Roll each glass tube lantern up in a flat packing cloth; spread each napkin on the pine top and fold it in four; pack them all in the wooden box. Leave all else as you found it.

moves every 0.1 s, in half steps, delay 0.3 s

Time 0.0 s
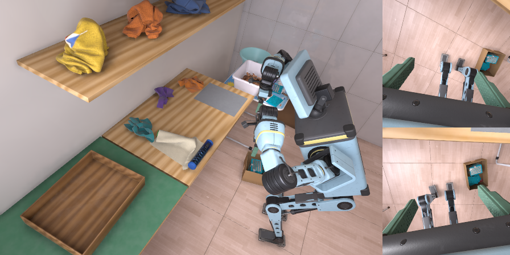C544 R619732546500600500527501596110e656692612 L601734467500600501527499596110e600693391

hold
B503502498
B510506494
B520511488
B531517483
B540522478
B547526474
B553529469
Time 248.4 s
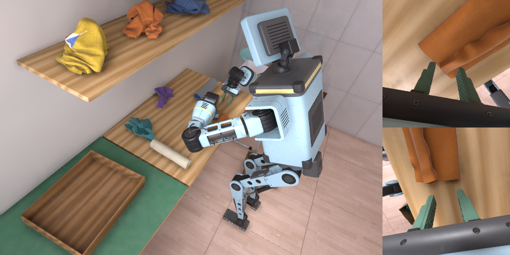C544 R582769590488599489417496556039e650745630 L549774537499600500600501499039e525725464

R499516474509504493500 L506504501500536500500
R500516472507502492500 L504504500500536500500
R498518473506502494500 L505506499500536500500
R498518476506502494500 L505508499501534498500e496490500
R501520479505502496500 L504512500500528500503
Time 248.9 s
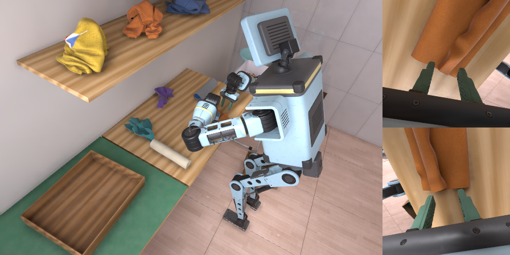C544 R582773584493600496419497558042e645747626 L551775537498600500595502468042e524724464

R499522486504502498500 L503516499500520500500
R501526491 L503520499500512500500
R500524496501500498500 L501524498500506500500
R501522498 L502522501
R500516500 L500516500
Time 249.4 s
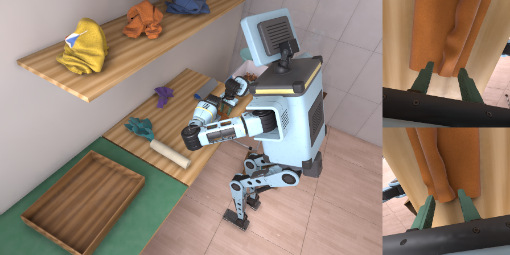C544 R582778578498600501420498559042e641750621 L552778537498600501582502443045e524723464

R500512500 L500510500
L500506500
hold
hold
hold
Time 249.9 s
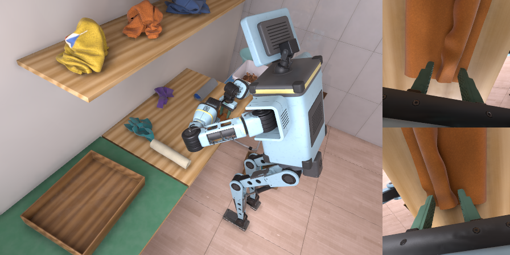C544 R582784577499600501420498559042e643751620 L552783536499600501580502441045e525725464

R500504500 L500504500
R500508500 L500508500
R500508500 L500508500
hold
hold
hold
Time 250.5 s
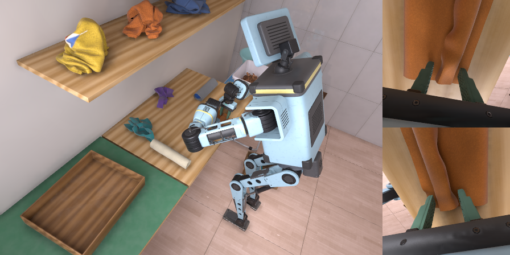C544 R582785577499600501420498559042e643751620 L552784536498600501580502441045e525725464

R503500499500500500495 L503500499500500500492
R504500498500500500488 L505500496500500500485
R507500497 L506500494
R508500495500500500490 L505500496500500500493
R506500494500500500490 L505500496
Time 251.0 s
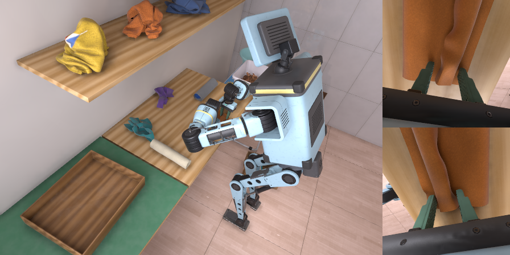C544 R582785577499600501420498559031e643752620 L552784536498600501580502441037e525726464

R505500496500500500495 L505500496500500500490
R505500496 L505500496500500500490
R505500496500500500493 L507500497500500500495
R505500496 L507500497
R508500495500500500494 L505500496500500500493
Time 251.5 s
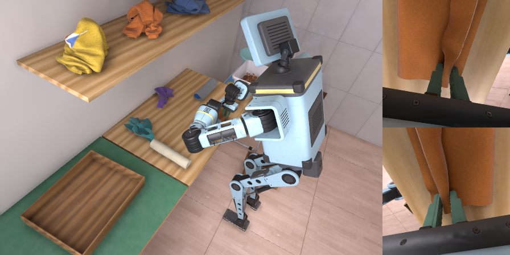C544 R584785576499600501420498559015e644752619 L554784535498600501580502440014e525726463

R507500497500500500494 L505500496500500500493
R504500498500500500494 L504500498500500500495
L501500498
hold
R500500500
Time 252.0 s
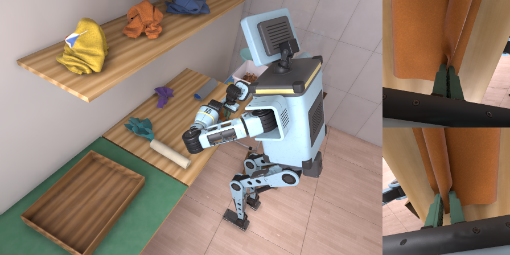C544 R585785575498600501419498559012e645753619 L555784534499600501580502440002e525726462

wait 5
R496496502 L499496502
R492492505 L495490504498500499500
R488484509 L488484509
R485476514498500499500 L484478511
R479470515 L480472514
R475468518 L478466517
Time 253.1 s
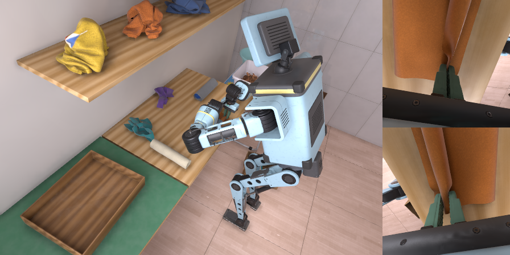C544 R585784575498600501420498559012e644752619 L555783534499600501580502440002e525726463

R472466520501500498500 L474466520499500497500
R472468520499500497500e471466517 L474468520
R470472522e472458527 L470470522
R469474524e475464522 L469474524
R467476524e475466518 L467478524
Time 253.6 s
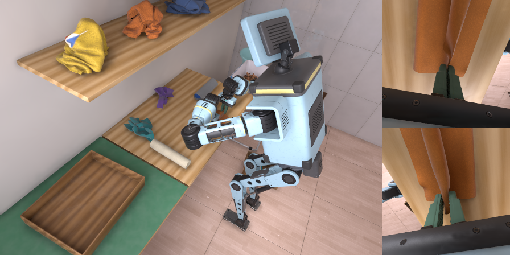C544 R579776579499600500419499559012e638748621 L549775539500600500580500440002e523722466

R464476525e476460521 L467478524
R466478526e478464517 L467478524
R467478524e479464515 L467478524
R470480519e482462515 L468480523
R475484518e487468511 L475486518
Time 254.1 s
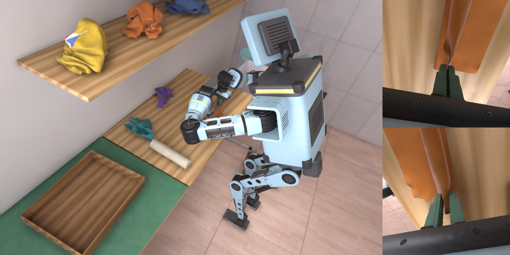C544 R570769586500600500420500559012e631738627 L541768545500600500580500440002e522718470

R486494512 L486494512
R495502504501500503500 L495502504501500503500
R505510496502500504500 L505510496
R513518489502500504500 L514520488502500504500
R520526486502500504500 L519526484502500504500
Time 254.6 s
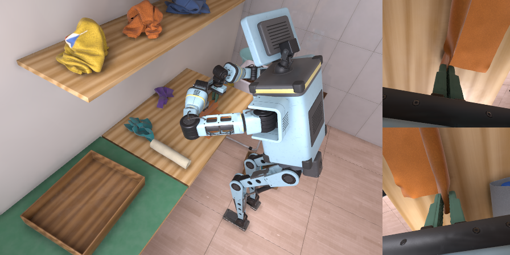C544 R563765591500600500420500559012e627730630 L534764550500600500580500440002e521715474

R524530484502500504500 L522528483504500505500
R524530484504500505500 L524530484
R525530482 L524530484502500504500
R523528481502500501500 L524528484
R522526483502502501500 L522524483502500501500
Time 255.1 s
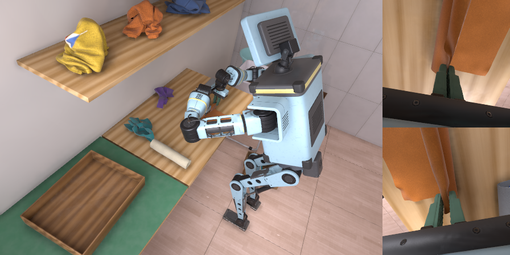C544 R567771588496600502420495559012e632735629 L538770547496600503580505440002e522718470

R521524485 L522524483
R523524486 L522524483
R523522486 L521522485
R521520485 L521522485
R519518484 L520520486
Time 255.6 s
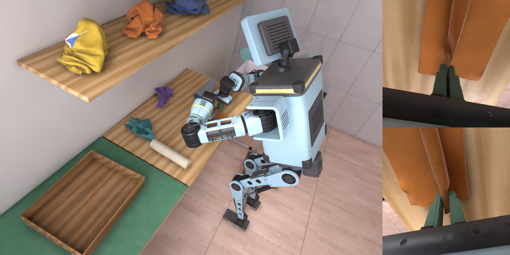C544 R573778584495600504420493560012e635738628 L544777543495600504580506440002e523722467

R516516489 L517516487e501504494
R511512493 L512510491
R509508493 L508506495
L504504498
hold
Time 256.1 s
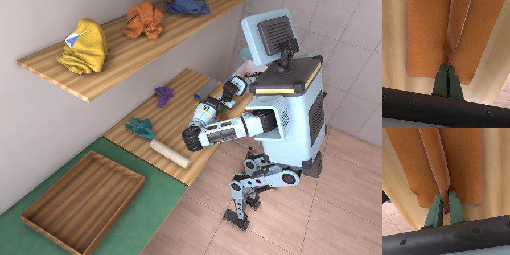C544 R578783580495600504420493560012e638742627 L549782539495600504580506440002e525725464

hold
L501500498
R500502500498500499500 L502502497498500499510
R501502498498500496500 L505502496497500498505
R504502498496500495510 L507502497498500496508
R505500496498500496503 L508500495498500496500
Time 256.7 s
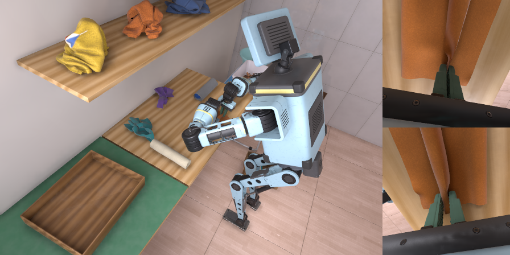C544 R579784579495600504420493560012e639743627 L550783538495600504580506440002e525725464

R508500495498500496513 L510500492498500496522
R509500493 L512500491498500496500
R509500493497500498513 L512500491498500496508
R511500493 L512500491
R515500490499500497500 L513500489
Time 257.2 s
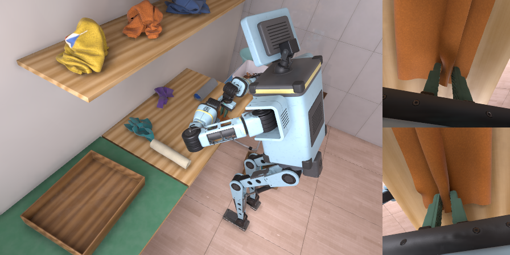C544 R580784578498600502420498560024e639743627 L552783537498600501580502440027e525725464

R520502486e510518487 L517502487498500499500
R521502485e516526481 L520500486
R522500483e517528480 L520500486
R522498483e517526480 L520500486
R522500483e517526480 L520500486
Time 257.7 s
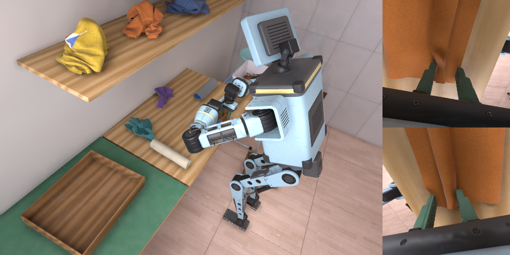C544 R584784576500600500420500560037e641745626 L556784534500600500580500440035e525726463

R522500483e517524480 L520498486
R521492485497498501500e514516488 L518492485
R516482489493496500500 L516482489
R511472493490494501500 L511472493
R508466495488492500500 L508466495
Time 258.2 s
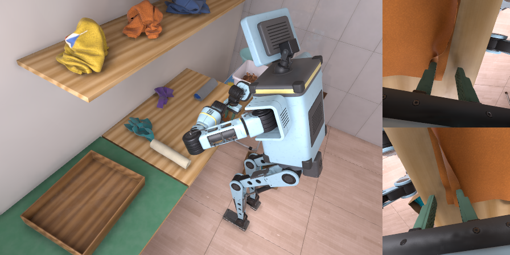C544 R590784571500600500420500560037e645752620 L561783530500600500580500440035e526727461

R505470499491494499500 L505470496
R503480499493496500500 L504480498
R501490498 L503490499
L500496500
hold
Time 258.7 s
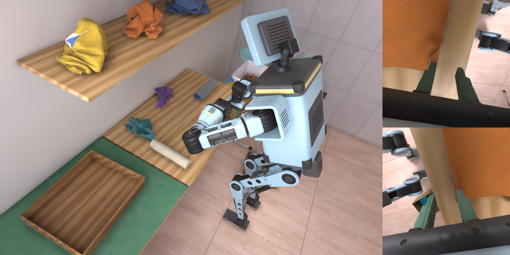C544 R593777569500600492417504555037e647752621 L564776528500600500580500440035e525725461

hold
R500498504 L497500501500494500500
R498496511497498501500 L495500501500490500500
R498492520496498502500 L491500504500484500500
R497488524497500505500 L487498506500476500500
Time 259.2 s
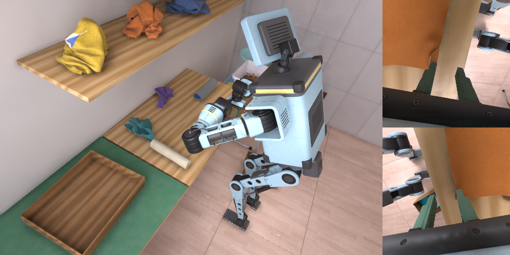C544 R593776569499600490416505555037e647752621 L564775528500600500580500441035e525725461

R498486531497500505500 L484496507500470500500
R497484536494498506500 L481496508500466500500
R496482537494498506500 L481498508500464500500
R498482538494498506500 L481498508499464502500e498496499
R496482537494498506500 L481496508499464502500
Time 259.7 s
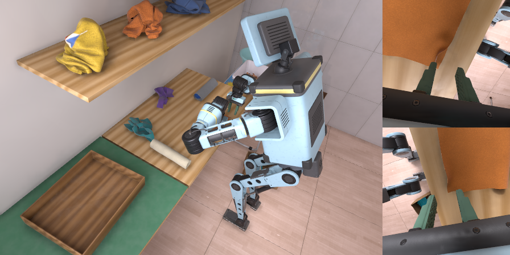C544 R592773575496599487416504554037e650750625 L561774529500600500591499459035e525725461

R496482537494500506500 L480496509502464501497
R496484537494500506500 L481498508502466501500
R498484538496498507500 L480498507500466500500
R496484537496498507500 L481498508500464500500
R496484537494500506500 L483500509500464500500
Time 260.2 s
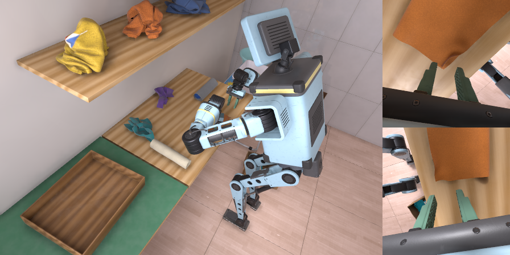C544 R592768586491598481415502552037e657745632 L556774531500600500600500492032e525725460

R496486537495500504500 L484504507500464500500
R497488536497500505500 L487506506500464500500
R497490533497500505500 L487506506501464498500
R497490533497500505500 L489508507501464498500
R498490534497500505500 L487510506501464498500
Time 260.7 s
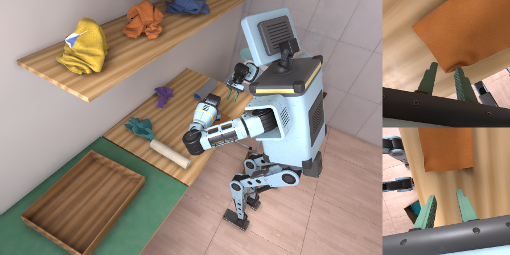C544 R591764596486596477414500551037e664741637 L551774533501600500597499525032e526727460

R497490536497500505500 L487510506503466499500
R497490533497500505500 L490510505503466499500e500504496
R497490533497500505500 L490508505501464498500
R497490533495500504500 L488508504501464498500
R497492533495500504500 L490510505501468498500
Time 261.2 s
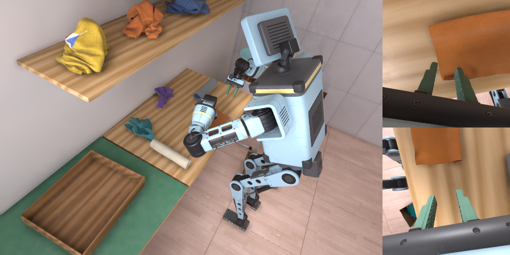C544 R590761605481595474414497551037e669738640 L548776535502600502583497556032e527729459

R498494527498500503500 L491514504501474498500
R499494521498500503500 L492518505500478500500
R499496513 L496518502500486500500
L499518502500494500500
R499500502 L500514500
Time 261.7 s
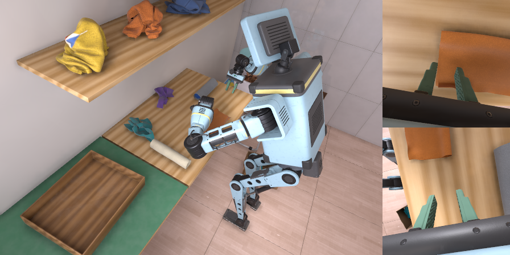C544 R589759613477593471414495552037e673735642 L545779536503600503563495578032e528731459

L500510500
hold
hold
hold
L500508500
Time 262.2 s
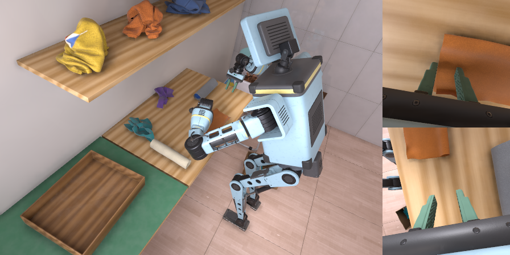C544 R589758614477593470415495552037e674735642 L545783537503600503559495580032e530733459

L500516500
hold
L500504500
hold
hold
hold
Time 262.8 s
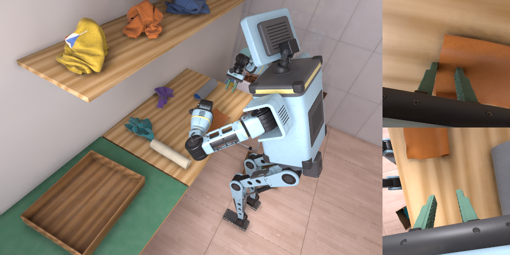C544 R589758614477593470415495552037e673735642 L545785537503600504559495580032e530734458

L500502500
L500504500
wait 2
L501504503500500500493
L504504505500500500490
L505504508
L504504505500500500490
L504504505500500500490
L504504505500500500495
L504504505
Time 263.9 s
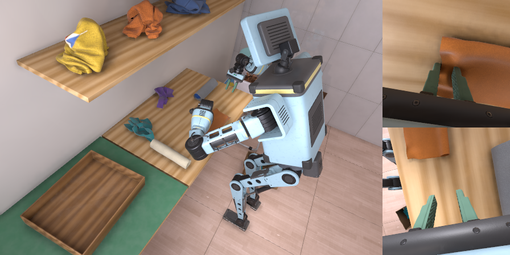C544 R589758614477593470415495552037e673735642 L545785538503600504559495580016e530734459

L504504505498500499495
L504504505
L504504505
hold
hold
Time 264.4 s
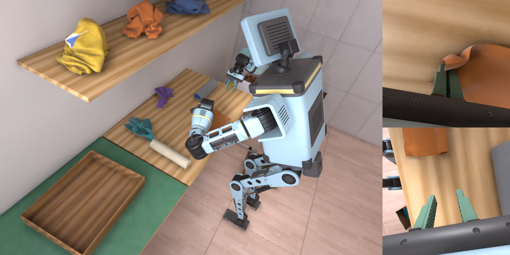C544 R589758614477593470415495552037e673735642 L546785539503600504559495580003e530735461

hold
L503500502
L506496506
L510488511
L513480513499500502500
L516476516
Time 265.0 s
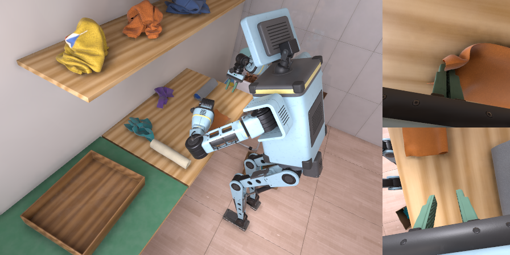C544 R589758614477593470415495552037e674735642 L547785540503600504559495580003e530735462

L518474520497500501500
L518472520497500501500
L518470520498500503500
L518472520e496488535
L518472520497500501500e490476536
